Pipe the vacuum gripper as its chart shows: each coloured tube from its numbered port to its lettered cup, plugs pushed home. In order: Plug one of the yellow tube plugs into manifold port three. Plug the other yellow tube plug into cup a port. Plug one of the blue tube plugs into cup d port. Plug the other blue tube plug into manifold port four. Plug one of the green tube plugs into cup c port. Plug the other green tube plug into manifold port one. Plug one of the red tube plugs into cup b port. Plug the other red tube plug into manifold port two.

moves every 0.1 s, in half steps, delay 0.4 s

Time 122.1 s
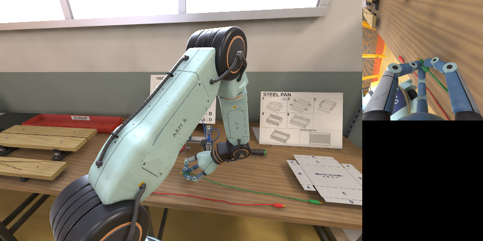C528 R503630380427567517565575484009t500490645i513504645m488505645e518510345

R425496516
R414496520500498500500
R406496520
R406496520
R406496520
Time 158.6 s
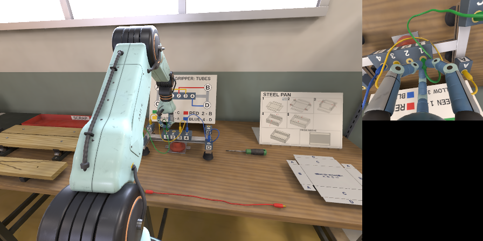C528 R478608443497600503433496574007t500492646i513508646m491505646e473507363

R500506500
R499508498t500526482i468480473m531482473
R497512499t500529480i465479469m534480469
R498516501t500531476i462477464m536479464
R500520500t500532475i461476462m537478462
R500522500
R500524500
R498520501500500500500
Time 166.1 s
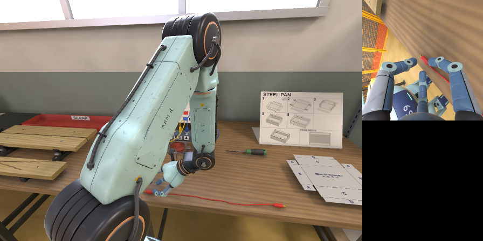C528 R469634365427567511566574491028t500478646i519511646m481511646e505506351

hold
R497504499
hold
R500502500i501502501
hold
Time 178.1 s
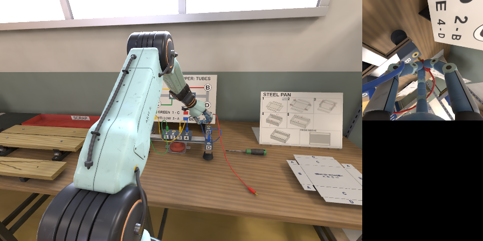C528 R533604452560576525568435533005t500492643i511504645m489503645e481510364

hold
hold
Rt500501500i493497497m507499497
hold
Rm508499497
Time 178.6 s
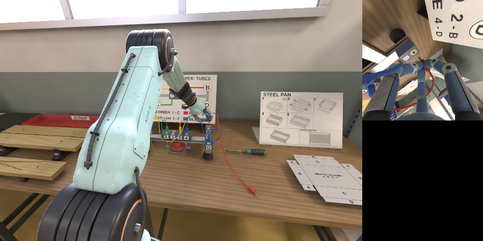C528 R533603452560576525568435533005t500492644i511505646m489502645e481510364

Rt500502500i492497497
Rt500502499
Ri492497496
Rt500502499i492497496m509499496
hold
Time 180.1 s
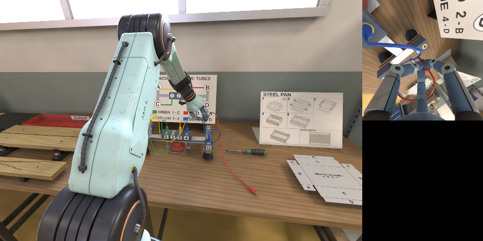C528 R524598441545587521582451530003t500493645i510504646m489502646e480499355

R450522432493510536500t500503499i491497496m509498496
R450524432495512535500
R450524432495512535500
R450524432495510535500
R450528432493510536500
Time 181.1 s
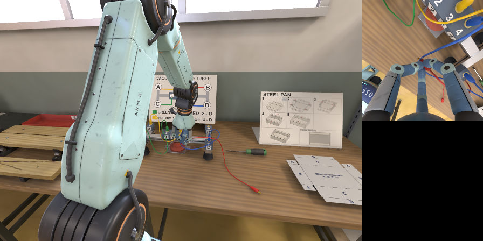C528 R496610404487599509598512514003t500494644i511503647m490503646e482487340

R451534434495510535500t500502499i493497496m506497497
R453536435495510535500t500498502i500501501m499500501
R454536437494510533500i500501501
R454538437494510533500t500498501
R455536441496510533500t500499500
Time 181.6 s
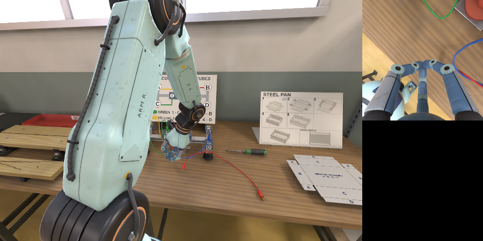C528 R482618386457590508590543503000t500493645i508504646m493504645e487489340

R460534448497508530500
R469532456495506525500
R477530468497504518500
R482526478499504511500
R492516488497502505500
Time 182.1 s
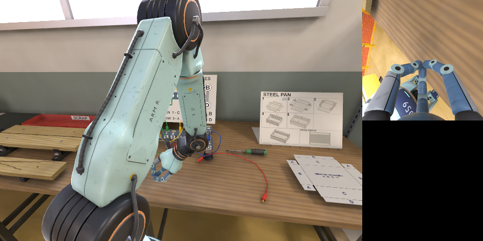C528 R469628370433573510573568494003t500491647i508505647m492504647e497497347

R498506494
hold
hold
hold
R500516500
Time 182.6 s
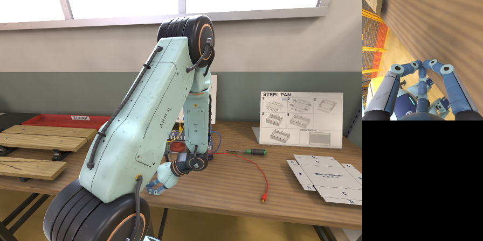C528 R465633365426567510566574490003t500491647i508505647m492504647e503505351

R500530500
R500528500
R500518500t500494500i505503500m495503500
R500510500t500487500i511506500m489507500
Rm490506500
Rt500493500
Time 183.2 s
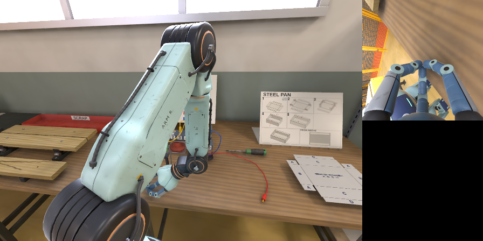C528 R465637365426567510566574490003t500491647i508505647m492504647e505509354

hold
hold
R500498500i502502500
R500494500
R500492500
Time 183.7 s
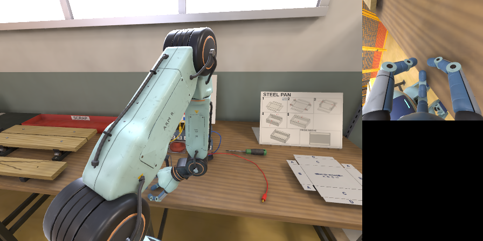C528 R465639365426567510566574490027t500478647i518510646m481511647e505510355

R507488502
R516482503i500499500
R521480506
R521480506
R519480506
R516482505
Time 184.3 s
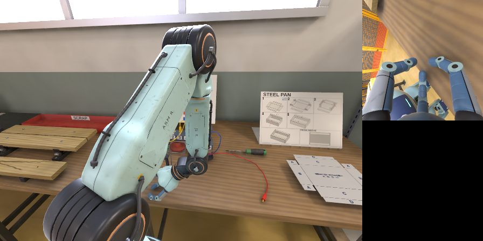C528 R466636365427567510566574490029t500478647i520512646m481511647e505507353

R511488501
R504496501
hold
hold
hold
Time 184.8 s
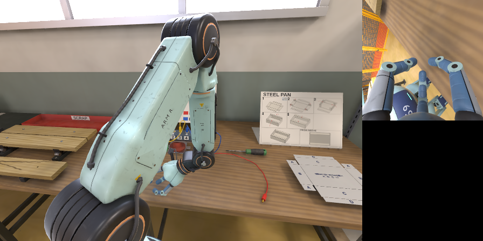C528 R471631367427567510566574490028t500478647i520511646m481511647e505503349

R517488501502494499500
R539476502502488499500
R564476504500482500500
R586484505500474500500
R601490505500468500500
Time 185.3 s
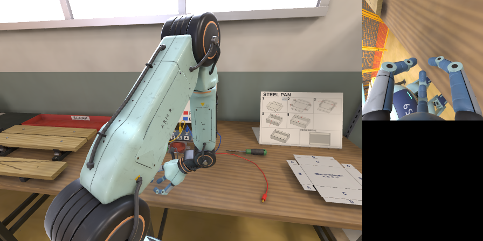C528 R472631367426567510566574491028t500478647i520511646m481511647e505503348

R605494505500466500500
R605496505501466497500
R609498504501466497500
R608500502500466500500
R609502504500466500500
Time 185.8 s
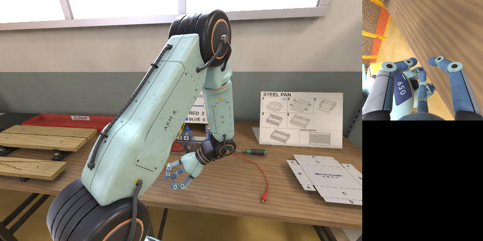C528 R493626367426567494567574506028t500478647i520511646m481511647e513506345

R604504504501466497500
R606504503501466497500
R604506504499466498500
R604508504500466500500
R608508502502464499500
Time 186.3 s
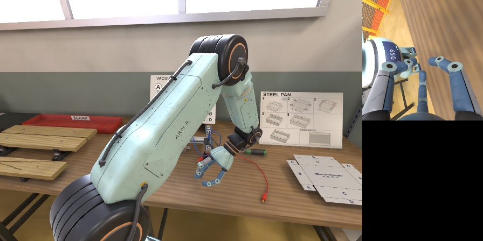C528 R523625367432568473563573527028t500478647i520511646m481511647e523517348

R606510501501464497500
R599510501501468497500
R593512501501470497500
R582512498500472500500
R566512497500476500500
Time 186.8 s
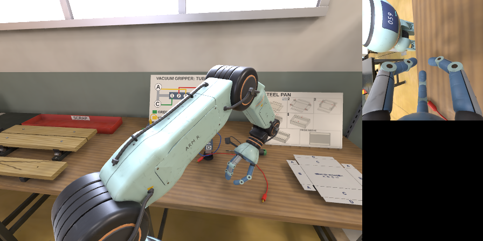C528 R552626367445570454552572546028t500478647i520511646m481511647e532536350

R551514496500484500500
R538514494499488498500
R520510496
hold
hold
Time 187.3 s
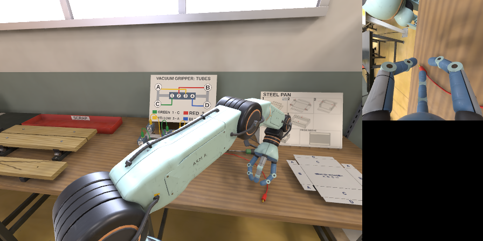C528 R574628366458570443541571558028t500478647i520511646m481511647e537557351

hold
hold
R501516479502498499500
R501532458502496499500
R498532463
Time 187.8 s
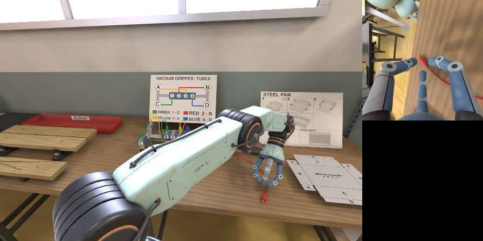C528 R578630365461570441539571559028t500478647i520511646m481511647e538560350

R494526481
R492520490
R494516494
hold
R499502498
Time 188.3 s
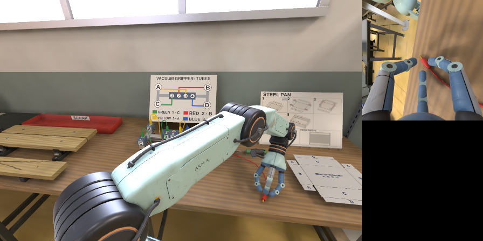C528 R578636358462571441538571560028t500478647i520511646m481511647e539555349

hold
Ri499502501
R500502500m499502501
hold
hold
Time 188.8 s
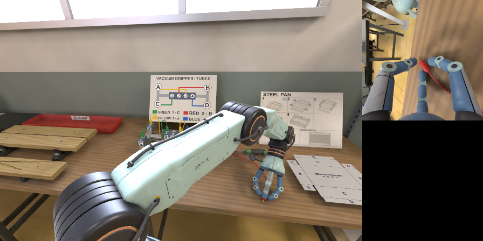C528 R577638358462571441538570560027t500478647i519510646m481510646e539554348

R500504500
R500506500i500503501m499503501
hold
Ri500504501
Ri501505501m499504501
hold
Rm499505501
Ri501506501
hold
R501502497m499506501
R503498497t500505500i496502501m504501501
R502500499i496499500m504499500
R503506501t500505500i495498500m504497500
R503510501m502498500
R501508502t500504499i495498498m505497498
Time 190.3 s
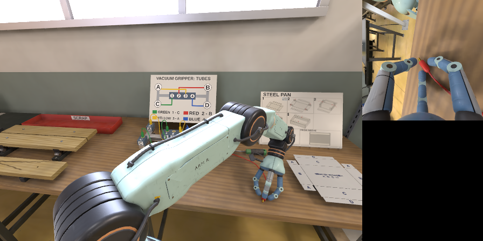C528 R577638357462571441538570560027t500478647i519510647m482511646e539554348

R500506500t500506498i492497497m508497497
Rt500506498
Rt500504498i493498497m507498497
R500502500
hold
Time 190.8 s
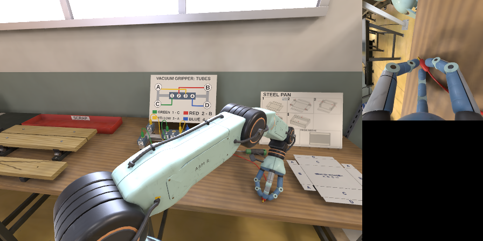C528 R577639358462571441538570560014t500485646i514506646m486506646e539556348

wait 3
R500496500
R500492500i493500497
R500486500t500501500
R500482500m507499497
R500478500i493499497
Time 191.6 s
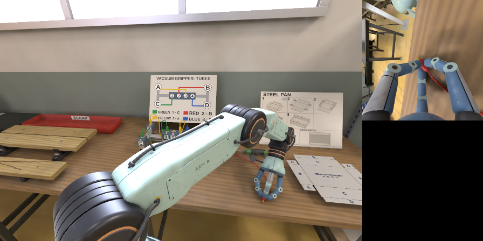C528 R577639358462571441538570560010t500489644i513505645m487505645e539556348

R500474500
R500468500
R500470500i492499497
R500480500m508500497
hold
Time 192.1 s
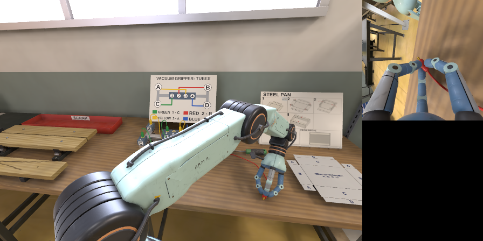C528 R577634358462571441538570560010t500489645i513505645m487505645e538551348

hold
Rt500499500
hold
hold
R519484506508502493500t500502499i492498497m507497497
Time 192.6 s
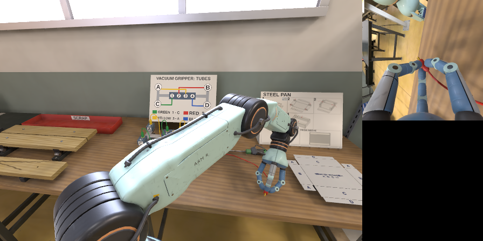C528 R577630358462571441538570560010t500490645i513506646m488506645e538548348

R539466515517502486500
R546454519523502482500
R549452520527502479500i492497496
R551448519528502476500
R545450517526502477500m508499497
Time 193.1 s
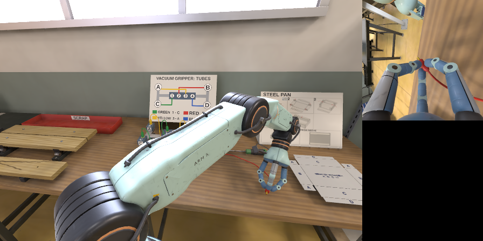C528 R582626359465576445542565564009t500490644i513505646m488505645e538545346

R544446517528502476500i492498496
R539448515528502476500
R535446512530502475500
R531448511530502475500
R528448508528502476500
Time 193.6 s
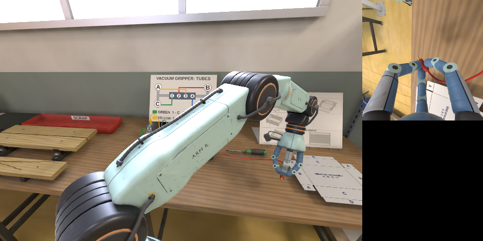C528 R595613365482593467554537576009t500490644i513505646m488505645e536529340

R523448507528502476500
R521448506530502475500
R516450503528502476500i492499496
R513448502528502476500
R509448501530502475500
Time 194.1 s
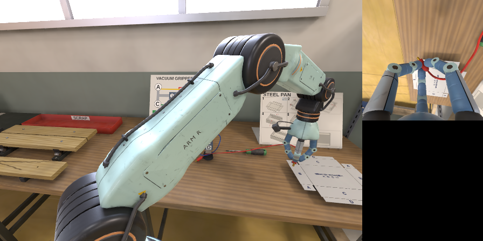C528 R604599369504600493560503580009t500490644i513505645m488505645e529510332

R504450499529504478500
R501450496529502478500i491499497
R496450495528502476500
R494450494528502476500
R489450493528502476500i491499496
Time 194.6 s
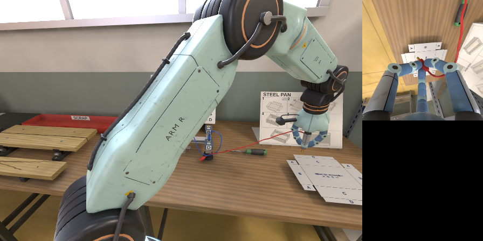C528 R607585370526595519559469575009t500490644i513505645m488505645e518494322

R488454489527502479500
R486460490525502479500
R486462490522502482500
R484460489515502487500m508498496
R477454487510502492500
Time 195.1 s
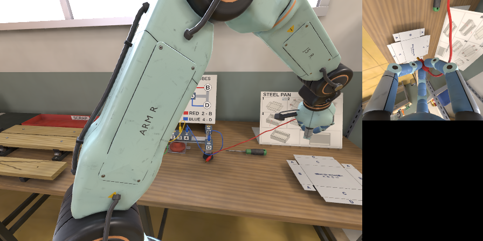C528 R606571369545579542550439562009t500490644i513505646m488505645e505483313

R468448485505500496500t500502499i491498496
R463442483
R460442480m508498497
R457444478
R455446477
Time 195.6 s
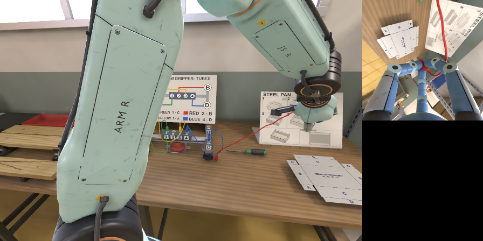C528 R600559366554567550543426552008t500490644i513505646m488505645e494477307

R455450477i491498496
R457456478
R460464480
R468472485
R477478489
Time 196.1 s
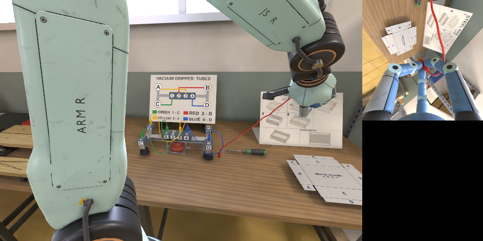C528 R588544359554567550543426552008t500491644i513505646m488505645e477472301

R487488494
hold
hold
hold
hold
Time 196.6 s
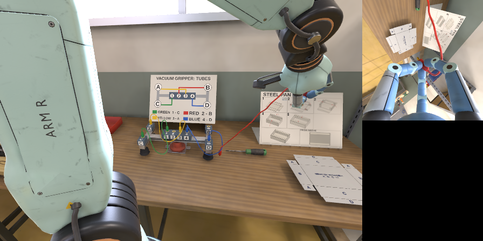C528 R580537356554567550543426552008t500491644i513504646m488505645e467471297

hold
R485492518
R468484536
R454480547
R453476549
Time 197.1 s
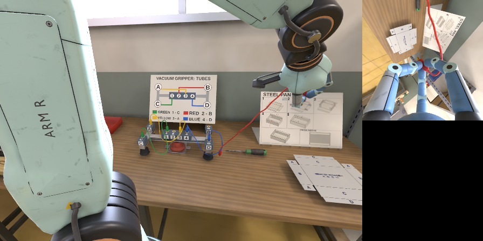C528 R580537356554568550543427553008t500491644i513504646m488505645e467471297

R451474550
R451472550
R451470550
R453468549
R455466549
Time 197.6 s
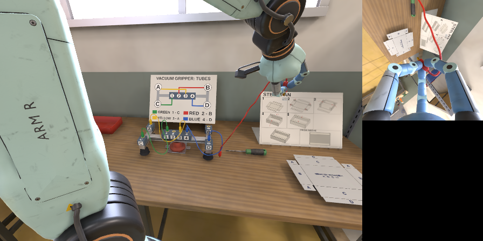C528 R569531367554568550543427552008t500491644i513504646m488505645e462471293

R456464546
R456460546
R457456543
R461452540
R464448537
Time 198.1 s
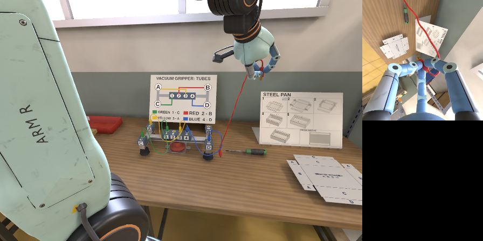C528 R557522380554568550543427552008t500491644i513504646m488505645e460471289

R470450529
R478456522
R484462516502498499500
R490472509
R495484504
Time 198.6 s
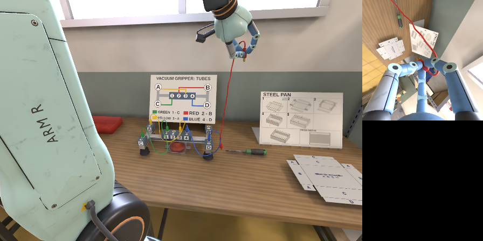C528 R546509390554568550543427552008t500491644i513504646m488505645e461471289

R499494503
hold
hold
hold
hold
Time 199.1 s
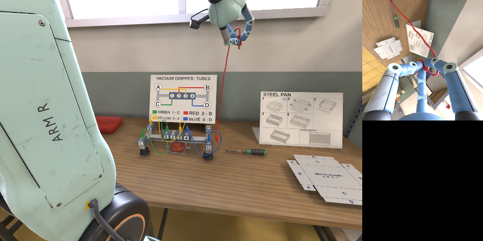C528 R544503392554567551543426552008t500491644i513504646m488505645e462471289

hold
hold
hold
hold
hold
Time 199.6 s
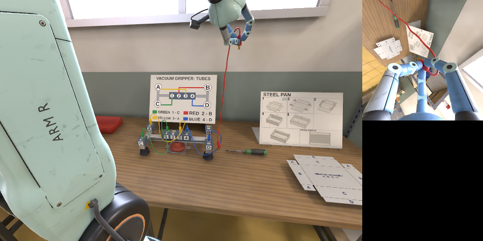C528 R544503393554567551543426552008t500491644i513504646m488505645e462471289

hold
hold
hold
hold
hold
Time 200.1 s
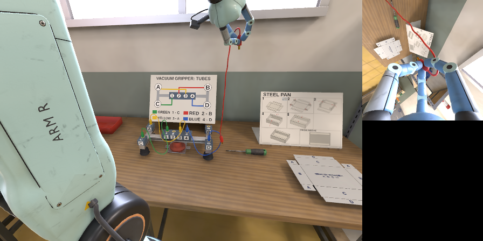C528 R544503393554567551543426552008t500491644i513504646m488505645e462471289

hold
hold
hold
hold
hold
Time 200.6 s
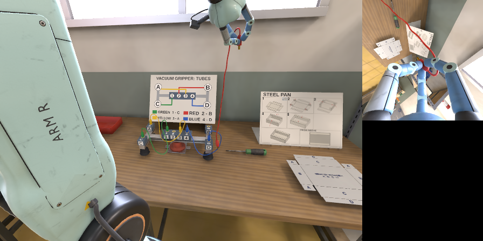C528 R544503393554567551543426552008t500491644i513504646m488505645e462471289

hold
hold
hold
hold
hold
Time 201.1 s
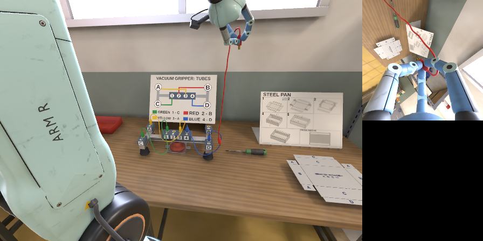C528 R544503393554567551543426552008t500491644i513504646m488505645e462471289

hold
hold
R513500489
R527498479
R539500470
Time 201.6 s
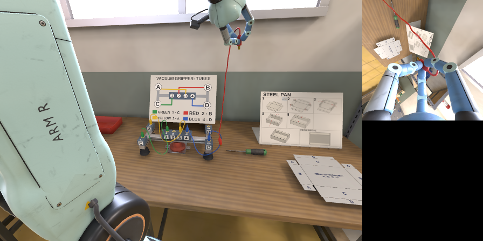C528 R544503393554567551543426552008t500491644i513504646m488505645e462471289

R546502466
R553504462
R556504458
R560508457
R563512454500502500500
